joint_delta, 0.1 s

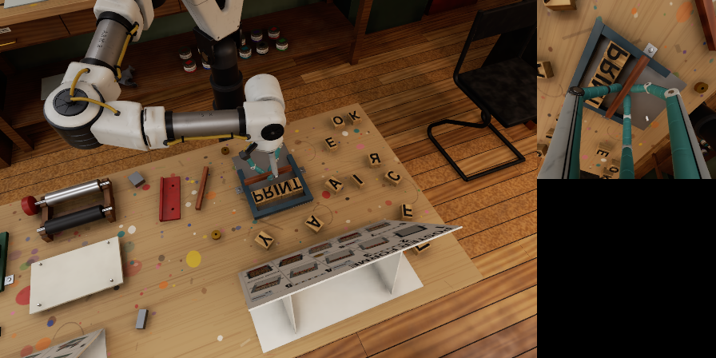R joints 75 57 -88 112 -102 83 78, 423 -199 50, 0 0 -100, -93 38 0, 16, tips 0 -16 199, 11 8 199, -11 8 199. Torso joints 429. Base. Camera 822 -553 839, -41 36 -84, 70 72 -3

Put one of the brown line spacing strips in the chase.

R496488501499497499529499t500502500i500498500m500498500 B500500500
